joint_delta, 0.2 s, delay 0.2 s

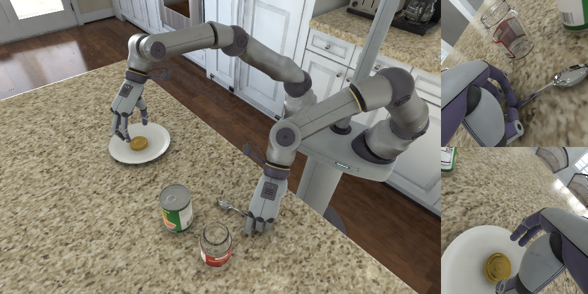R joints 15 39 43 -3 59 -27, 637 -486 76, 0 0 -100, 99 11 0, 72, tips 16 7 137, 27 95 138, 5 96 138, -11 31 88. L joints -33 53 79 -63 49 85, 648 -23 -8, -1 1 -100, -97 -26 0, 0, tips 17 -41 113, 24 -59 114, 5 -32 83, -11 -28 73. Camera 1035 133 666, -58 -42 -70, -59 81 1

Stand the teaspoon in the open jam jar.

R500500500500500500501t500500500i500500500m500500500r500500500 L498498496504504494500t500495497i499506497m500500497r500500497
